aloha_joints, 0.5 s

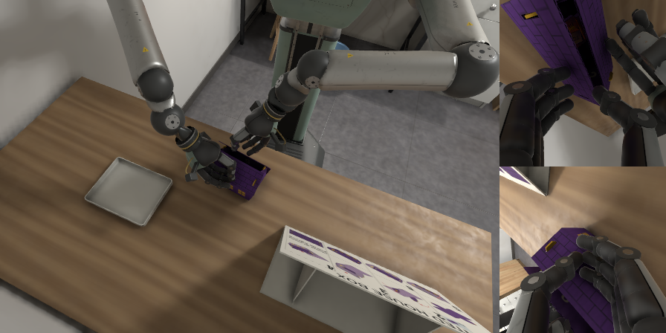R joints 94 39 -120 88 -30 25 -135, 596 -101 889, 4 62 -79, 23 -77 -59, 0, tips 0 -8 145, 23 2 146, 0 6 147, -23 1 145. L joints 86 19 -97 106 -56 -15 -53, 503 -92 919, 21 -43 -88, 67 -59 45, 21, tips 0 21 145, 23 -23 148, 0 -18 147, -23 -18 147. Torso joints 741. Camera 942 29 1577, -50 -10 -86, -28 96 5
[1.503, 0.340, -1.687, 1.842, -0.972, -0.270, -0.926, 0.17, 0.000, 0.021, 0.145, 0.023, -0.023, 0.148, 0.000, -0.018, 0.147, -0.023, -0.018, 0.147, 1.649, 0.689, -2.088, 1.543, -0.526, 0.440, -2.356, 0.00, 0.000, -0.008, 0.145, 0.023, 0.002, 0.146, 0.000, 0.006, 0.147, -0.023, 0.001, 0.145, 0.741]

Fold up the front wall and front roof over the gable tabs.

[1.497, 0.336, -1.689, 1.819, -0.960, -0.269, -0.951, 0.16, 0.000, 0.020, 0.145, 0.023, -0.012, 0.145, 0.000, -0.018, 0.146, -0.023, -0.018, 0.147, 1.647, 0.689, -2.088, 1.544, -0.525, 0.439, -2.356, 0.00, 0.000, -0.006, 0.143, 0.023, 0.003, 0.146, 0.000, 0.002, 0.145, -0.023, 0.002, 0.145, 0.741]
